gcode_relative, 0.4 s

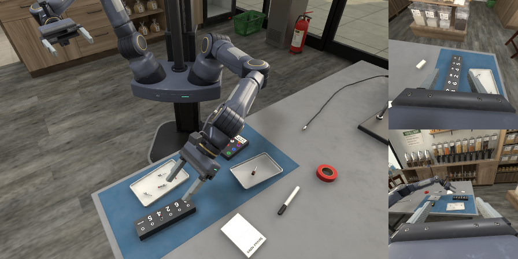R 443 -245 378, 64 74 -22, 76 -66 -2, 110. L 780 142 127, 55 -56 -61, -72 -69 -1, 70. Camera 1159 259 701, -73 -12 -68, -12 99 -4

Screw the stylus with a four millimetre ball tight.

T2 G91 G1 X-17.9 Y17.8 Z18.3
